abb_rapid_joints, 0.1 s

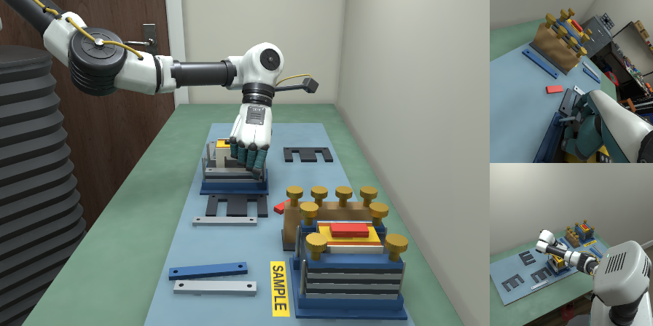R joints 15 49 62 22 -107 119, 274 -668 50, 0 12 -99, -81 -58 -7, 12, tips 17 28 108, 18 64 108, 7 45 63, -10 44 56, -22 42 51. Torso joints 385. Base. Camera -269 -1129 398, 68 61 -41, 67 -75 -1
MoveAbsJ [15.0,49.3,61.7,21.9,-106.9,118.6], vmax, fine, tool0;
g_MoveTo 11.7;
Set_thumb [16.9,27.7,107.9];
Set_index [17.7,63.6,108.1];
Set_middle [6.6,45.2,62.9];
Set_ring [-9.9,43.6,56.3];
Set_little [-21.8,41.5,51.1];
Set_torso [385.2];
Set_base [0.0,0.0,0.0];

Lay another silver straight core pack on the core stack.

MoveAbsJ [15.0,49.3,61.7,21.7,-107.0,118.7], vmax, fine, tool0;
g_MoveTo 14.4;
Set_thumb [16.2,26.3,107.5];
Set_index [17.7,65.7,107.6];
Set_middle [6.6,44.6,62.9];
Set_ring [-10.0,43.4,56.0];
Set_little [-21.1,40.8,51.7];
Set_base [-0.2,0.0,0.0];
